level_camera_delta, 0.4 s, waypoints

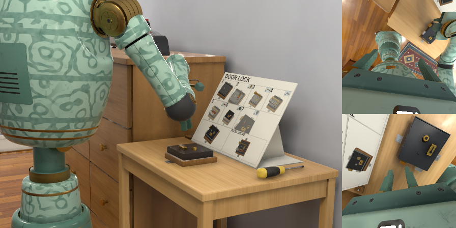R 57 342 1671, 17 98 -7, -43 1 -90, 32. L -194 94 1746, 8 98 -18, 76 -18 -63, 110. Base. Camera 1237, 0 18 98, 100 -1 0

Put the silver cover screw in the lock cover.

R501501518516555496501 L500500500 B500500500
